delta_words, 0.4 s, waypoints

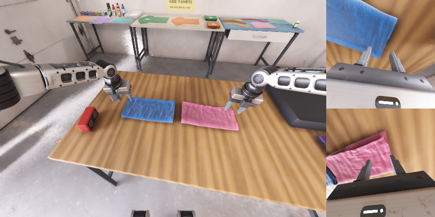R 342 447 394, -5 99 13, 96 9 -26, 52. L -202 451 473, 10 97 22, -100 9 3, 52. Base. Head 0 48. Camera 519, 0 74 67, 100 0 0

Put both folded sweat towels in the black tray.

R right 20 down 10 near 8 tipnear 2 ccw 6 L left 1 down 7 near 5 tipnear 1 cw 5 tipleft 1 B500500500
